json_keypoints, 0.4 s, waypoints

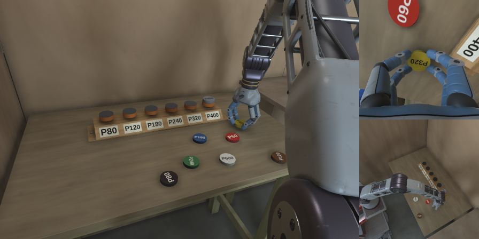R 828 -328 25, 0 0 -100, 91 42 0, 30, tips 19 -23 146, 18 23 145, -18 23 145, -18 -24 145. Camera 223 207 465, 79 -35 -50, -38 -92 6
{"arm": {"points": [828.0, -327.9, 145.3, 805.9, -338.2, 25.2, 851.0, -317.2, 25.4], "thumb": [19.1, -22.7, 145.6], "index": [18.4, 22.9, 145.5], "middle": [-18.4, 23.2, 145.4], "ring": [-18.4, -23.7, 145.4]}}

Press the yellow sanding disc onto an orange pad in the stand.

{"arm": {"points": [856.1, -285.4, 225.3, 844.2, -297.5, 105.2, 868.9, -272.6, 105.4], "thumb": [18.5, -3.8, 138.3], "index": [18.4, -5.1, 133.4], "middle": [-18.4, -4.6, 133.5], "ring": [-18.4, 5.7, 132.6]}}
